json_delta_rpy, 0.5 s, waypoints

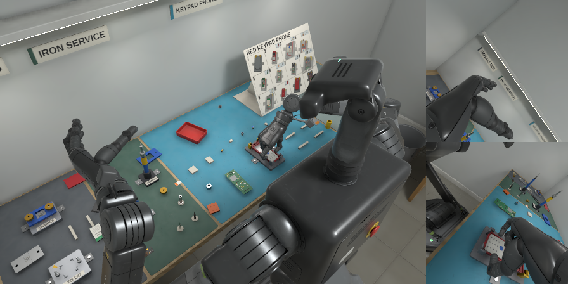R 357 -236 823, -7 1 -100, -2 100 1, 27, tips 16 18 107, 17 75 108, 6 45 63, -10 42 56, -22 42 50. L 360 339 1299, 70 -71 7, -72 -70 0, 96, tips 15 12 123, 21 -106 124, 4 -106 125, -13 -107 122, -28 -104 102. Base. Camera -148 469 1743, 54 -45 -71, -63 -78 1

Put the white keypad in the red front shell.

{"right": {"position": {"x": 4.6, "y": 0.3, "z": 20.3}, "grip": 0.29, "thumb": {"thumb_x": 0.0, "thumb_y": -0.1, "thumb_z": 0.0}, "index": {"index_x": 0.0, "index_y": 1.1, "index_z": 0.0}, "middle": {"middle_x": 0.0, "middle_y": -1.0, "middle_z": 10.1}, "ring": {"ring_x": 0.1, "ring_y": -1.9, "ring_z": 7.4}, "little": {"little_x": 1.1, "little_y": -2.3, "little_z": 7.8}}, "left": {"position": {"x": 0.2, "y": -0.1, "z": 0.0}}}
